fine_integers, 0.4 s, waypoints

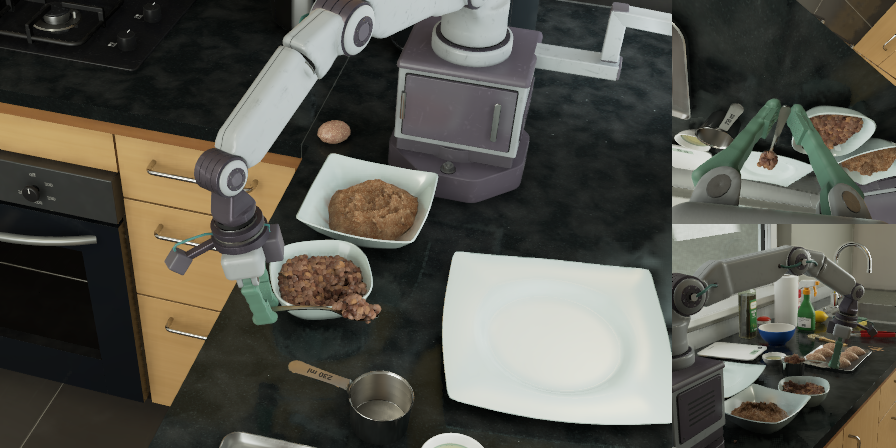R 516 -163 89, -6 20 -98, -96 -27 1, 11. Camera 1384 155 986, -75 -20 -64, -27 96 2
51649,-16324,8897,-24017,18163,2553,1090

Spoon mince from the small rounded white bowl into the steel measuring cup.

52692,-12856,8731,-19339,22850,1905,0
